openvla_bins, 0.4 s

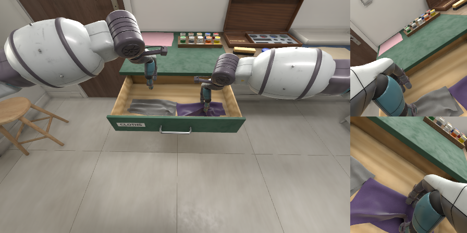R 158 -64 686, -1 78 63, 2 -63 78, 50, tips 22 22 153, 30 93 155, 6 93 154. L -106 -161 587, 0 63 77, -2 77 -63, 42, tips 21 -27 153, 30 -89 155, 6 -89 154. Base. Camera 1224, 0 -62 -79

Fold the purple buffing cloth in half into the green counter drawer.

139 111 104 147 128 128 108 128 128 128 128 128 128 128 128 128 128 128 128 128 128 128 89 128 128 128 128 128 128 128 128 128 128 128 128
